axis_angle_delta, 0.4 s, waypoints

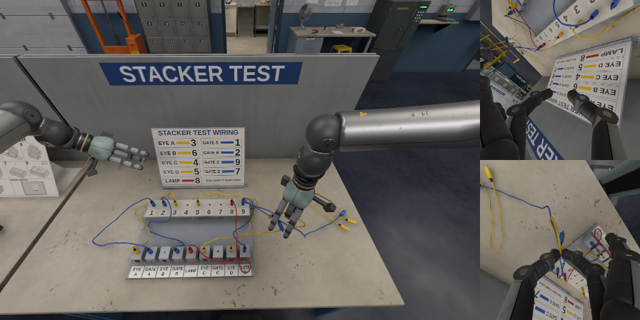R 441 -164 252, -1 2 -100, -79 62 2, 0, tips 0 -8 146, 23 78 145, 0 9 147, -23 88 141. L 615 365 314, 22 -73 -65, 61 62 -49, 23, tips 0 21 145, 23 -102 129, 0 -19 147, -23 -99 133. Base. Head 0 45. Camera 137 2 790, 70 0 -71, 0 -100 0

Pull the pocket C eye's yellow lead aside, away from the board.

right position: 0.9 -2.3 -0.6; rotation: -0.02 0.01 -1.00 24.9; thumb: 0.0 2.4 -1.4; index: 0.0 0.0 0.0; middle: 0.0 -3.4 -2.1; ring: 0.0 0.0 0.0
left position: 0.0 0.0 0.0; rotation: 0.99 -0.16 -0.04 0.1; gripper: 2.3; thumb: 0.0 0.0 0.0; index: 0.0 0.0 0.0; middle: 0.0 0.0 0.0; ring: 0.0 -0.3 -0.3
base: 0.0 0.0 0.0
